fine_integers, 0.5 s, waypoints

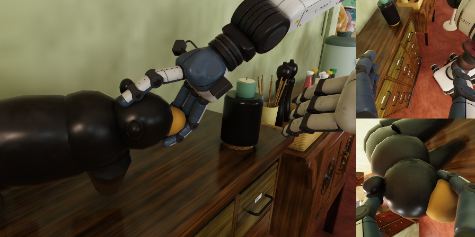R 660 -159 223, 76 10 -64, -50 -53 -68, 122, tips 0 -64 146, 23 43 147, 0 76 144, -23 57 146. L 420 19 259, -27 -73 -63, -83 51 -23, 126, tips 0 76 145, 23 -74 147, 0 -74 147, -23 -74 147. Camera 693 370 420, -14 -93 -35, -99 13 4
66030,-15934,22306,-21907,11439,-9520,12219,0,-6375,14623,2303,4286,14718,0,7614,14414,-2303,5653,14576,41971,1895,25945,10488,-21394,7780,12610,0,7574,14486,2303,-7410,14653,0,-7410,14652,-2303,-7410,14652

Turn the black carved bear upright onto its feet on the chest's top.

63639,-15345,23891,-19548,13793,-8007,10748,0,-2718,14641,2303,3431,14713,0,6389,14918,-2303,3455,14774,41764,1962,26008,10484,-21406,7796,12610,0,7574,14486,2303,-7410,14653,0,-7410,14653,-2303,-7410,14653
